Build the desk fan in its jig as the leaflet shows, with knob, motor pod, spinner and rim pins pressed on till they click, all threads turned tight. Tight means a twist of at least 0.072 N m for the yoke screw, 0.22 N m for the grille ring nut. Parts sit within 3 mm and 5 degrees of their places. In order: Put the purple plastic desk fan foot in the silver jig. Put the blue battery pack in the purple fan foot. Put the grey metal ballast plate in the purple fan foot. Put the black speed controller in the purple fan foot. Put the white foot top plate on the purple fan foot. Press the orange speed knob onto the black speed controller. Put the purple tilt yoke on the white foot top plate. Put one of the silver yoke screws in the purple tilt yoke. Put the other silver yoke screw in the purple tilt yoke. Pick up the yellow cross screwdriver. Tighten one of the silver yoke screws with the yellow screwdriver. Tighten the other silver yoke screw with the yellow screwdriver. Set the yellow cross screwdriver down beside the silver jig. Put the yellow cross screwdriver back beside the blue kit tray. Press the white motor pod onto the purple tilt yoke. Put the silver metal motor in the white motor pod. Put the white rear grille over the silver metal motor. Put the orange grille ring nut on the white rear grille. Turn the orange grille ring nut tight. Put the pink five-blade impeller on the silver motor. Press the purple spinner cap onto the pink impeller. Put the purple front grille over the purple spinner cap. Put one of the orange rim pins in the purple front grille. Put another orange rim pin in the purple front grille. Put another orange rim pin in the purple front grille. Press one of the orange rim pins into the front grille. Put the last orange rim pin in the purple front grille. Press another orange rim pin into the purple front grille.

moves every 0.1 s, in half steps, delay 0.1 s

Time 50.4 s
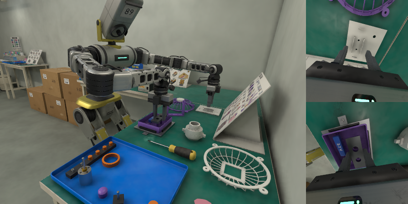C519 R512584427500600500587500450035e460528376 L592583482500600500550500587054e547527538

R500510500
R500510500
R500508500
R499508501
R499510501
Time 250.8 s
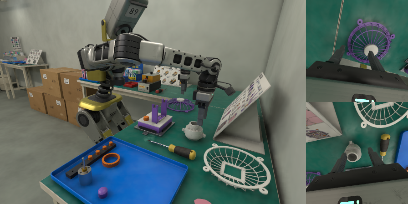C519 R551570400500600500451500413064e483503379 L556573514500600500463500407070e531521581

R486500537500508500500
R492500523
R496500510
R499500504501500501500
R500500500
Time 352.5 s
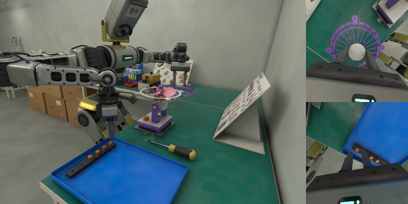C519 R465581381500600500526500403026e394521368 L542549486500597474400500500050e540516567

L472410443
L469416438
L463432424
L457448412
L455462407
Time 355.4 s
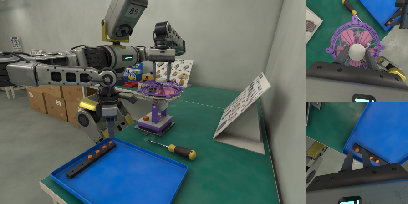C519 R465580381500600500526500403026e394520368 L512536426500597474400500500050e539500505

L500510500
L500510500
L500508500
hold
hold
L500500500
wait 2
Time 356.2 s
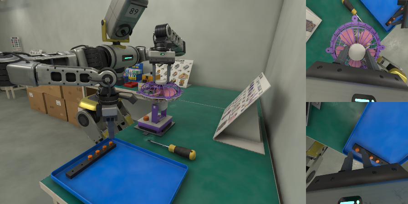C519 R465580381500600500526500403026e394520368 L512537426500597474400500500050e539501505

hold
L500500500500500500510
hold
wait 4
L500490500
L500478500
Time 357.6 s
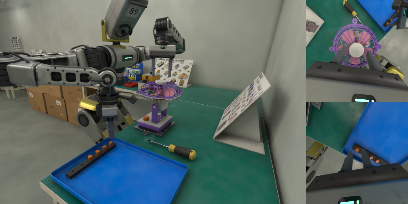C519 R465580381500600500526500403026e394520368 L512530426500597474400500500060e538497504

L500498500
hold
hold
B500500495
B500500482
R497500500 B500500464
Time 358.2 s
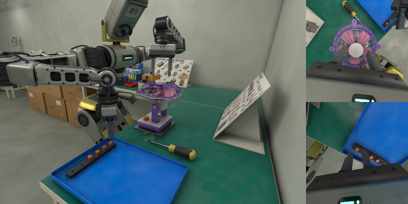C519 R463580381500600500524500403026e392520369 L510530425499597474400500502060e539497502

B500500449
L497500497 B500500440
B500500438
B500500443
B500500456
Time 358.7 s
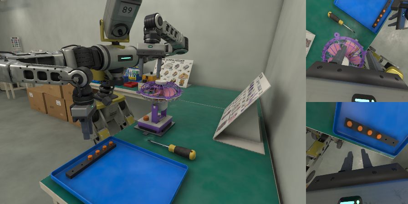C519 R440580379500600500503500400026e368520382 L495530411494597475403500523060e539497482

L502500501 B500500473
hold
R503500499 L503500502
hold
hold
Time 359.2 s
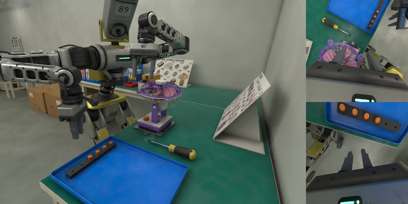C519 R435580379500600500499500400026e363520385 L492530409493597475404500527060e539497477

hold
L500500500 E505500
E525500
E551500
E568500
E563500
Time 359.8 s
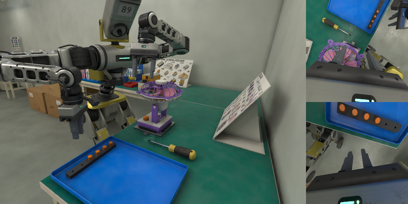C519 R435580379500600500499500400026e363520385 L492530409493597475404500527060e539497477

E541500
hold
hold
hold
hold
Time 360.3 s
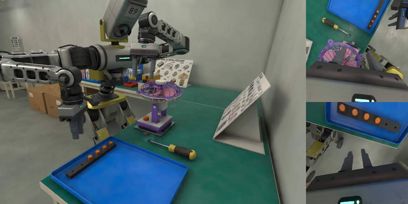C519 R435580379500600500499500400026e363520385 L492530409493597475404500527060e539497477

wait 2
R517500500500496500500 L511496520501500499500
R537500504500490500500 L523490542503500500500
R561500506500484500500 L538488569504500499500
R579500508500480500500 L549490589507500499500
R587500508500476500500 L554496598509500497500
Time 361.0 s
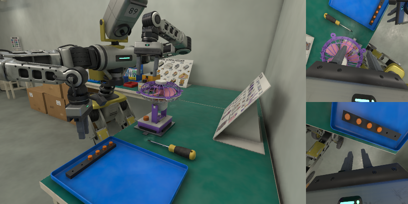C519 R444580379500600500507500400026e375517375 L498528420494597477404500527060e546497488

R587498508500476500500 L555504599509500497500
R572498506500482500500 L554512600509500497500
R552500506500486500500 L554518600510500499500
R532500502499490499500 L552522599510500499500
R520500501 L552526599509500497500
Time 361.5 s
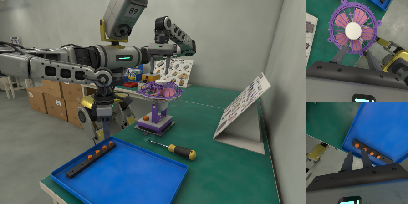C519 R463580381499600500525500403026e394513365 L512531446496599484404500527060e557502511

R510500502500498500500 L554528600509500497500e511510616
L552528599509500497500e501504623
L554526598507500499500
R499500499 L554526598508500500500
L554526598510500499500
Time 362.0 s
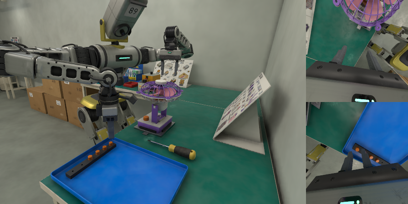C519 R465580381500600500526500403026e396512365 L527538472497599490404500527060e556507543

L551526598509500497500
L551526598509500497500
L551526595509500497500
L547524585509500497500
L539518570506500497500
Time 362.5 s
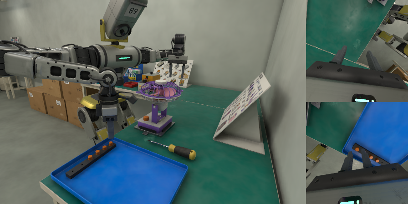C519 R465580381500600500526500403026e396512365 L541545498499600497404500527060e544513570

L526512547
L515506527501500499500
R500500500 L507504510
L503502503
hold
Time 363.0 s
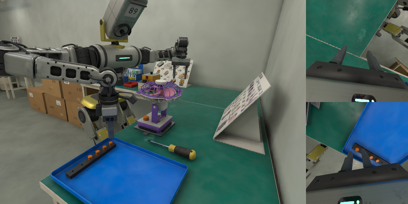C519 R465580381500600500526500403026e396512365 L546548507500600499404500527060e538514576

hold
hold
R500520500
R503538500501500499500
R501542499
R500534500
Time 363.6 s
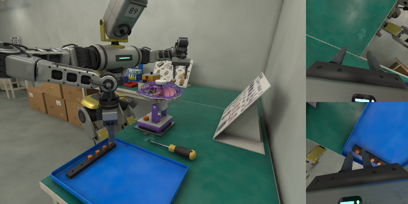C519 R465586381500600500526500403026e397514365 L546548507500600499404500527060e538514576

R499526501e507500499
R500516500
hold
R500502500
R500500500500500500474
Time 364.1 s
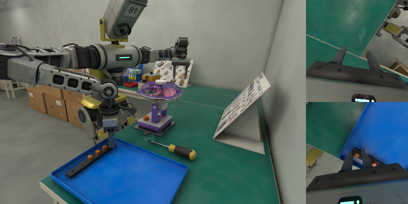C519 R465590381500600500526500403026e398514364 L546548507500600499404500527060e538513576

hold
hold
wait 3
R500490500
R500478500
R500462500
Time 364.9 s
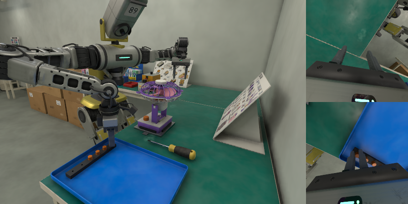C519 R465589381500600501526500403012e397514365 L546548507500600499404500527060e538513576

R503450503
R515430510
R528416521
R542414532e548462493
R550418538e562456493
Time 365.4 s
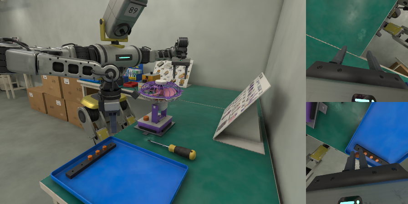C519 R469571384500600500526500403012e401508364 L546548507500600499404500527060e538513576

R554420540e569452498
R555420541500500500500e569456500
R555420541e569456506
R554422540e566454512
R554422540e566452517
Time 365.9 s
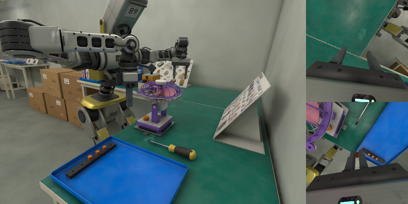C519 R483550395500600500526500403012e420495365 L546548507500600499404500527060e539514576

R555422541e564454522
R557424543e567454527
R561430544e567456533
R569446550
R575464556
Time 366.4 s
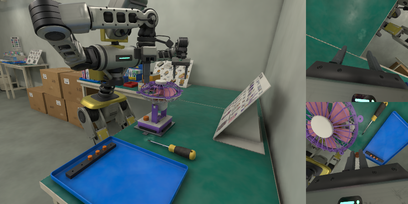C519 R499530406500600500526500403012e439484373 L546548507500600499404500527060e539514576

R582478560
R583488562
R583496562e580488562
R583504562e576494566
R585512560e576504569
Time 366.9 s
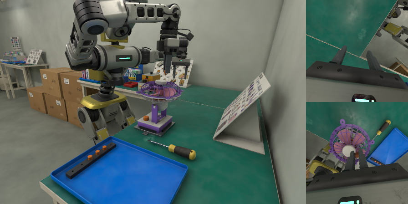C519 R521525422500600500526500403012e461480388 L546547507500600499404500527060e539514576

R582524557e572514567
R561546544
R540564528
R518560510
R507546502
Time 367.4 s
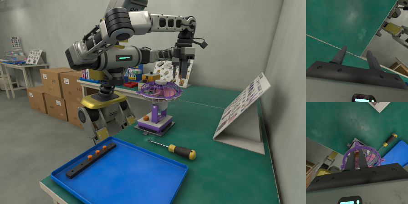C519 R537536434500600500526500403012e475486399 L546548507500600499404500527060e538514576

R500528500
R499518499
hold
hold
R500500500
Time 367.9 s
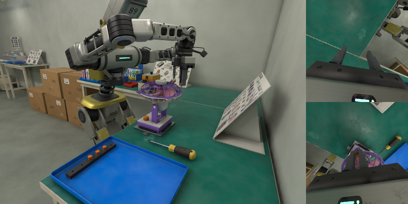C519 R537542434500600500526500403012e475488398 L546548507500600499404500527060e538514576

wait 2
R501510499
R502518496
R502518496
R500512497
R500508500
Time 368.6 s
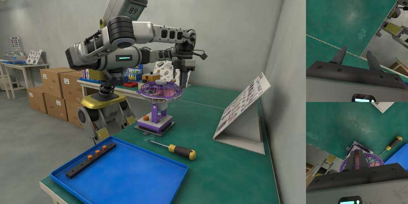C519 R537545433500600500526500403012e475490397 L546548507500600499404500527060e538514576

R500508500
hold
hold
R500504500
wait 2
R500506500
R500508500
R500508500e499498501
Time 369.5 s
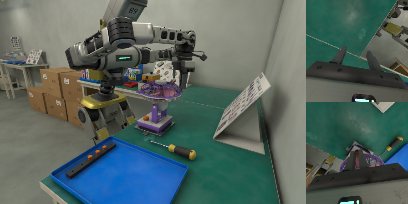C519 R537546433500600500526500403012e475491397 L546547507500600499404500527060e538514576

Re499496501
hold
hold
R500504500
R500502500
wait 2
R500502500500500500510
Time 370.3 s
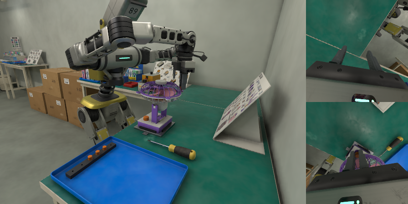C519 R537546433500600500526500403012e475490397 L546548507500600499404500527060e538514576

hold
hold
hold
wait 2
R500490500
R500480500
